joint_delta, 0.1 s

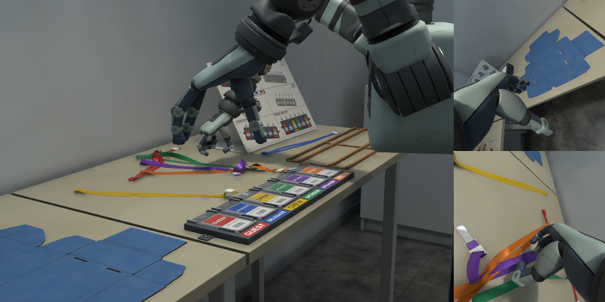R joints 131 23 -15 102 -27 -6 -52, 511 -307 45, -5 -2 -100, 85 53 -5, 26, tips 13 12 91, 13 65 91, 5 37 63, -8 34 55. L joints 155 2 -86 121 -71 -21 -35, 327 457 271, 0 0 -100, -100 0 0, 81, tips 13 10 103, 18 -89 104, 3 -90 105, -11 -90 102. Torso joints 665. Base. Camera 173 1155 427, 20 -95 -24, -98 -20 -2

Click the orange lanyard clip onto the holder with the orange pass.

R531525444563442474373492t501506500i501496500m500500500r500500500 B500500500
